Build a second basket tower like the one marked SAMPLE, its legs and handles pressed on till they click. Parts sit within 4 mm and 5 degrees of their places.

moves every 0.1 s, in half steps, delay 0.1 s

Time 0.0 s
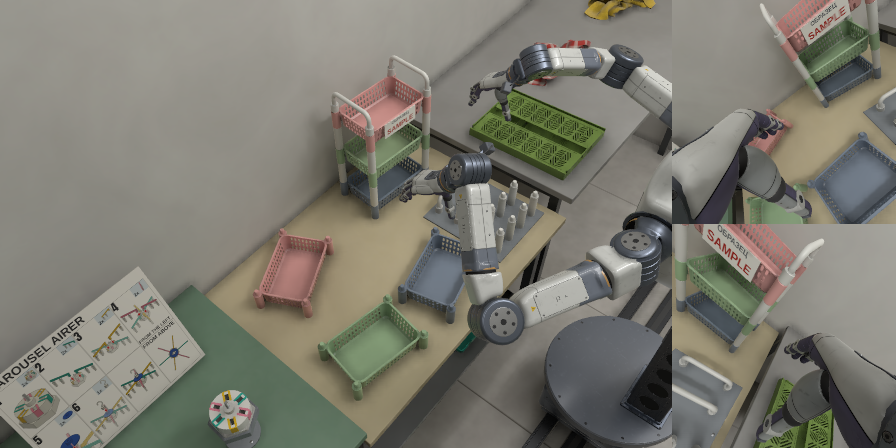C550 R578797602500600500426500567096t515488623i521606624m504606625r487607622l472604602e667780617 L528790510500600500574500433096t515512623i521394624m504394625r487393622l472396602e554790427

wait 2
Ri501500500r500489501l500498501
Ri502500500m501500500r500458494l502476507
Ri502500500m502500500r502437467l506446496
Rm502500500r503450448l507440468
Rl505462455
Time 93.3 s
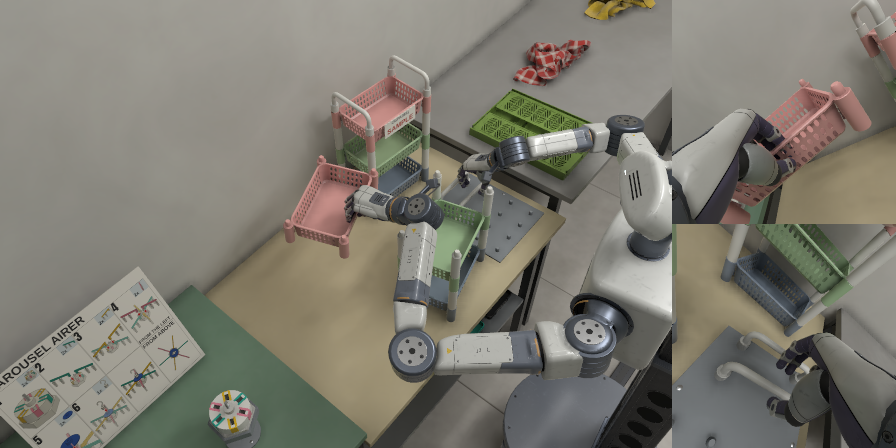C550 R567851579500600500426500567039t515520624i524573625m506574625r490541566l478540559e667810580 L485794513456586528572552454000t516460625i521445626m504447624r488451622l472450609e510790408

L594452491501504502500
L598462491500506500500
L605472490501506502500
L606484489501506502500t499487496r500502499
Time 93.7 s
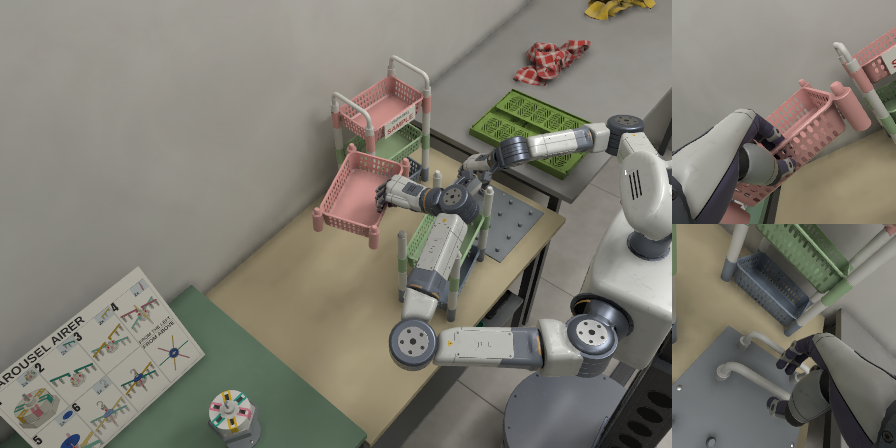C550 R567851579500600500426500568039t515520624i524573625m506574625r490541566l478540559e667810580 L505785511457585530570553451000t516460625i521445626m504447624r488451622l472450609e509784411

L606494489e504484543
L607500491500504500500e509478554
L607502491498504501500e510466555
L607502491498506501500e516438550
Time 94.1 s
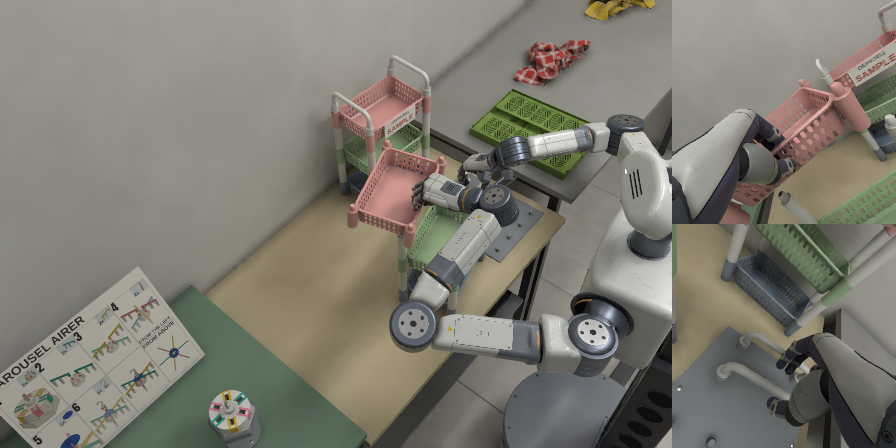C550 R567851579500600500426500568039t515520624i524573625m506574625r490541566l478540559e667810580 L527784509457584532568554450000t516460625i521445626m504447624r487451622l472450609e510780420

L601500492501504502500e522410545
L591502490e528408542
L574502492500502500500e528426538
L557504494e527440531
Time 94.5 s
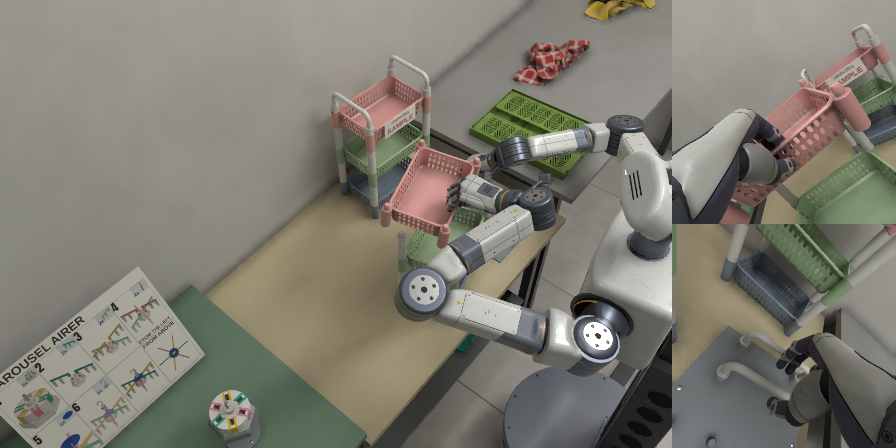C550 R568851579500600500426500568039t515520624i524573625m506574625r490541566l478540559e667810580 L546785507456584533566555448000t516460625i521445626m504447624r487451622l472450609e515766429

L543508496e523450524
L531508496e518464518
Le511482508
L504500500
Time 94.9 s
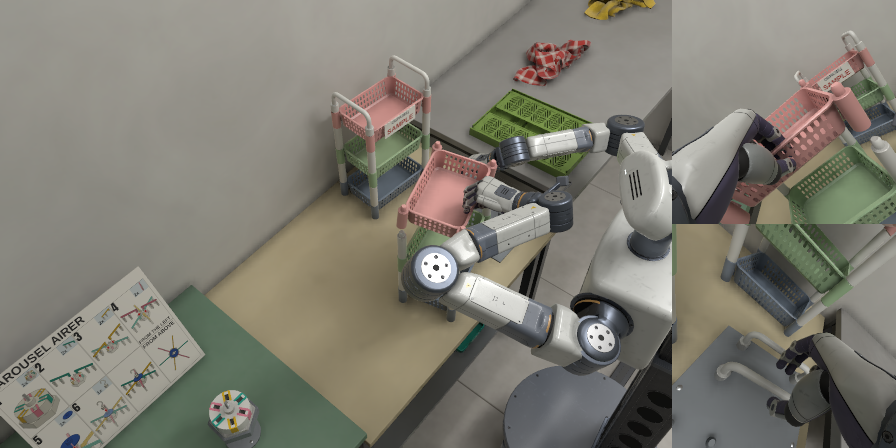C550 R568851579500600500426500567039t515520624i524573625m506574625r490541566l478540559e667810580 L554786506457584533566554447000t516460625i521445626m504447624r487451622l472450609e519756435

hold
hold
L500506500499506503500e497498490
L503514501497510504500e495494485
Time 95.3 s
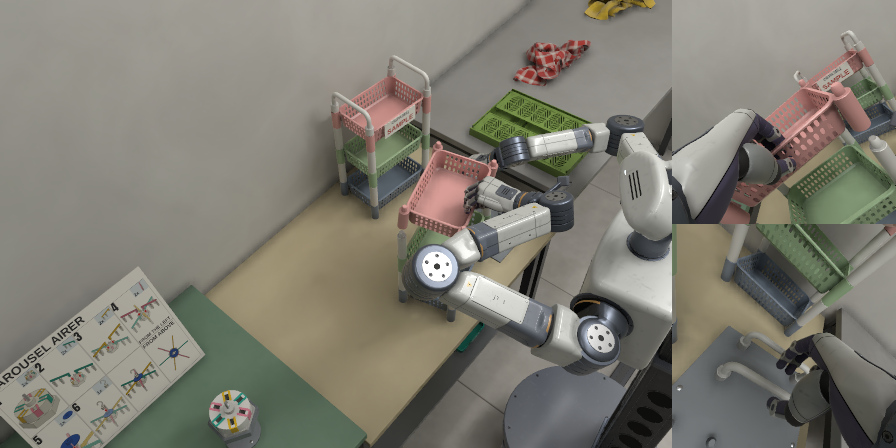C550 R567851579500600500426500567039t515520624i524573625m506574625r490541566l478540559e667810580 L554786506457584533566554447000t516460625i521445626m504447624r487451622l472450609e520755435

L502518499e498488487
L500518500500504500500e503488492
L500518500e504488496
L500516500e505488497
